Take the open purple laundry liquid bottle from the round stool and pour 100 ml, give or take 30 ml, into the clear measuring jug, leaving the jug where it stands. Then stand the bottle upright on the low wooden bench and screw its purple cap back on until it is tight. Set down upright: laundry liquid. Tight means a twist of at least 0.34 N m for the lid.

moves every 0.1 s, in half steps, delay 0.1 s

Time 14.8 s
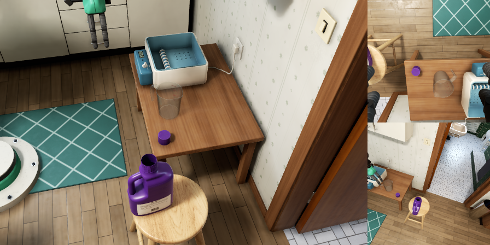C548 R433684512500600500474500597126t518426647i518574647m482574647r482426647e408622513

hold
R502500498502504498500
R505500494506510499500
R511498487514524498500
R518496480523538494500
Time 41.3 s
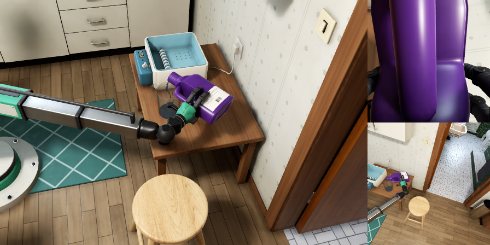C548 R528768521558500582509401494083t518444646i518543647m482542646r482444646e468767476

hold
hold
hold
R498492500502500496500
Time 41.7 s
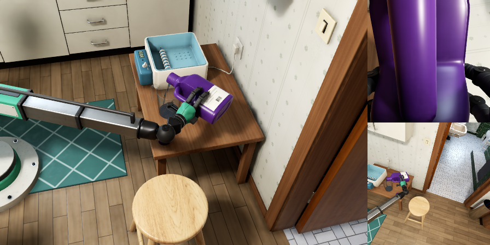C548 R528768521558500582509401494083t518444646i518543647m482542646r482444646e468767476

hold
hold
hold
hold
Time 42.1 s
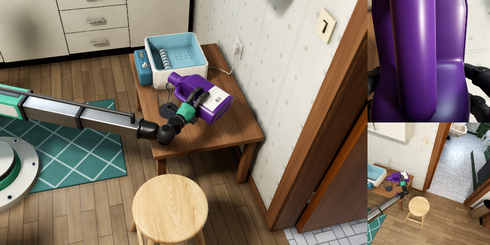C548 R528768521558500582508401494083t518444646i518543647m482542646r482444646e468768476

hold
hold
hold
hold
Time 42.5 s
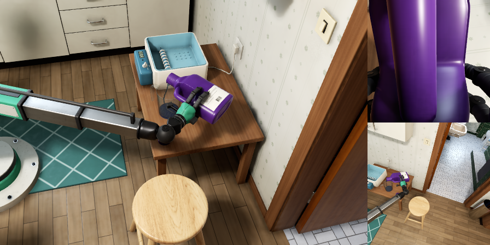C548 R528768521557500582508401494083t518444646i518543647m482542646r482444646e468768476

R498490500507500507500
R498490500514500516500
R498490500519500524500
R498490502523498529500
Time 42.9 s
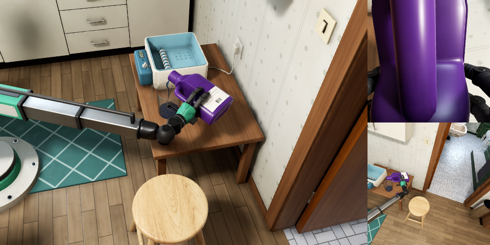C548 R528768521558500582515402489083t518444646i518543647m482542646r482444646e468768476

R500492500525500531500
R498490500525500531500
R496490502523500529500
R498490498523500529500
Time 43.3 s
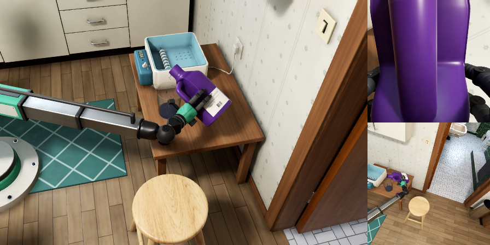C548 R528768521557500582538412473083t518445646i518543647m482542646r482444646e468768476

R498490500523500529500
R498490500523500529500
R500490500523500529500
R502490504523500529500
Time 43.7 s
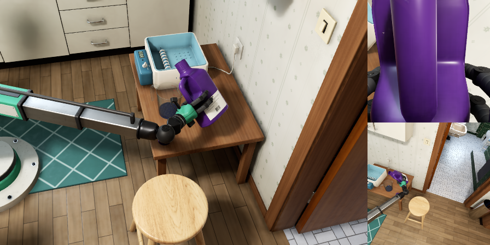C548 R528768521558500582558430459083t518445646i518543647m482542646r482444646e468768476

R505490511523500529500
R510492517523500529500
R515490526523500529500
R519490530523500529500
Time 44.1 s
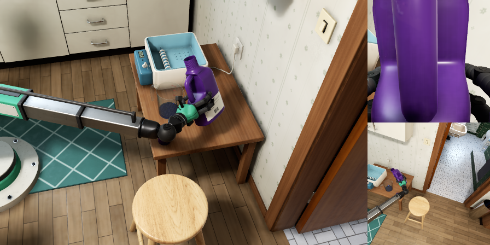C548 R530768523558500582573454449082t518445646i518544647m482543646r482445646e470768478

R519490528523500531500
R517490526523500529500
R514490522523500525500
R508494515520500522500
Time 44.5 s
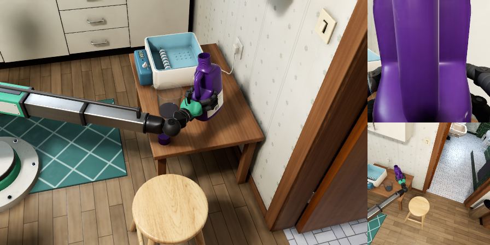C548 R534768529558501582580479444082t518446646i518545647m482544646r482446646e474767484

R503492506514500516500
R500490502509500509500
R498490500
hold
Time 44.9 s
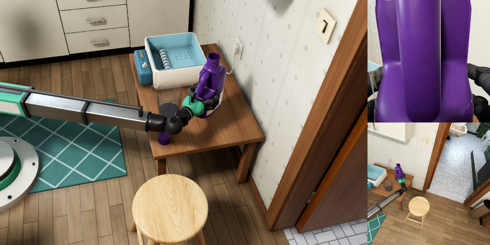C548 R536768532558500582582499442082t518448646i518546647m482545646r482447646e475768486

hold
hold
hold
hold
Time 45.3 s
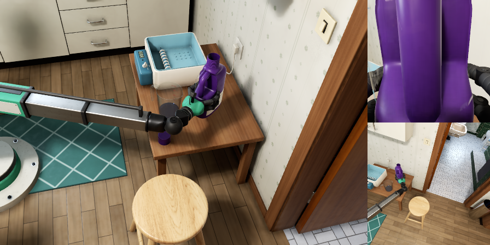C548 R535768532558500582582500442082t518448646i518546647m482545646r482448646e475768486

hold
hold
hold
hold
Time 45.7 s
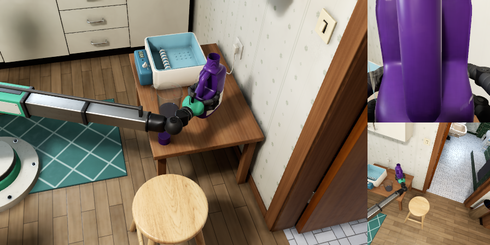C548 R535768532558500582582500442082t518448646i518546647m482546646r482448646e475768486

R498492500
R498502500e502512498
R498518500e502528498
R498534500e502538498
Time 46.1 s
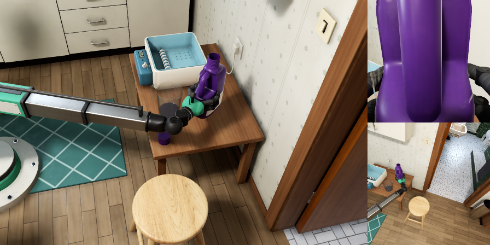C548 R535768532558500582582500442082t518448646i518547647m482546646r482448646e475769486

R498544500e502544498
R498544500e502544500
R498540500504500498500e502542498
R498540500e502542498
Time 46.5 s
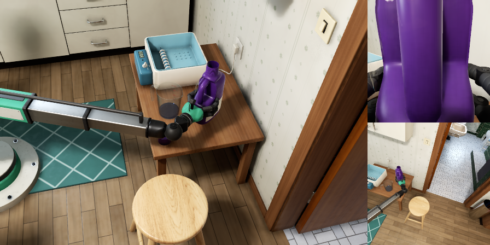C548 R535779532558501582582500442082t518448646i518547647m482546646r482448646e475778486

R500538500e502542500
R500540500e502542498
R498536500e502542500
R498528500e500542500
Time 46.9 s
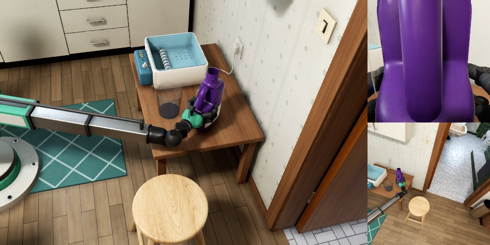C548 R536789532558501582582500442082t518448646i518547647m482546646r482448646e475788486

R498514500e500530498
hold
hold
hold
